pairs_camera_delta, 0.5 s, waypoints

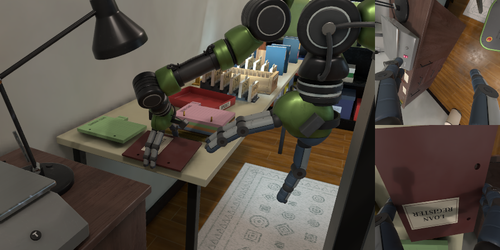R -72 82 1010, -1 90 44, -44 39 -81, 126, tips 0 -84 139, 12 85 139, -12 85 139. L 99 69 515, -61 70 36, 79 59 18, 126, tips 0 75 145, 12 -74 147, -12 -74 147. Base. Camera 1286, 3 -92 -39

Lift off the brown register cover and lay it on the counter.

R: position x=+0 y=+12 z=+4 rotation rx=-0.3 ry=-0.1 rz=+0.1 thumb thumb_x=+0 thumb_y=+1 thumb_z=+0 index index_x=+0 index_y=-1 index_z=+1 middle middle_x=+0 middle_y=-1 middle_z=+0 | L: position x=+1 y=+0 z=+0 rotation rx=+0.0 ry=+0.0 rz=+0.0 | base forward=+0 left=+0 turn_left=+0.0
